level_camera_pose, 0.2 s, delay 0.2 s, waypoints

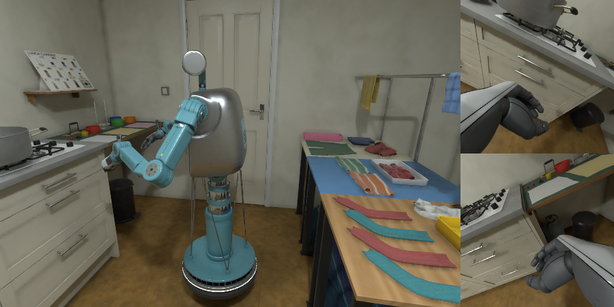R -562 438 1579, -30 52 -80, -76 38 53, 18, tips 15 30 124, 21 63 125, 4 64 125. L -607 441 1247, -7 52 85, 87 -38 31, 18, tips 15 -31 124, 21 -64 125, 4 -63 125. Base. Camera 1322, 0 29 96, 100 0 0
R359610645470552420424538553018t500500500i500500500m500500500 L348610562493552585587462531018t500500500i500500500m500500500 B500500500

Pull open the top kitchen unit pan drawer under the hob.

R359610645470551420425539553018m500501500 L348611562493551585587461531019 B556569469
